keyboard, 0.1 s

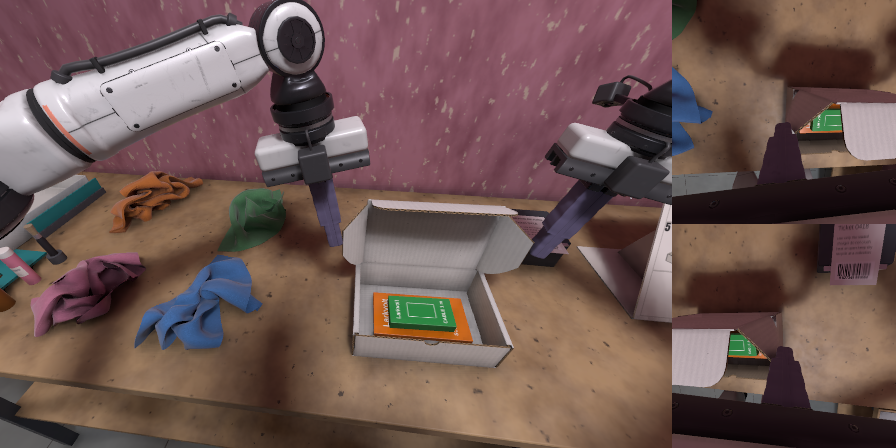R 303 294 295, -18 98 2, 95 17 -26, 0. L -3 293 318, 18 98 -1, 98 -18 11, 0. Base. Head -6 40. Camera 472, 0 65 76, 100 0 0

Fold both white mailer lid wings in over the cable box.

R> d2 r2 w6 k1 e4 j1 L> a1 r1 w5 k1 q4
